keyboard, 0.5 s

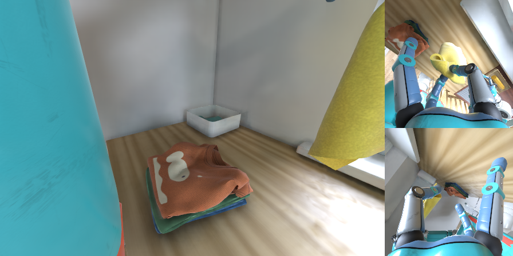R 408 126 -21, -45 56 70, -88 -12 -47, 43, tips 0 -28 123, 90 0 114, 0 28 123, -96 0 108. L 256 -94 210, 3 100 5, 82 -5 57, 3, tips 0 10 121, 75 0 122, 0 -7 119, -75 0 122. Base. Head 55 25. Camera 288, 0 42 91, 100 0 0

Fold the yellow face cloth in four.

R> a2 w15 i8 q5 l2 x1 L> d12 f7 s39 k3 q8 j2 x3
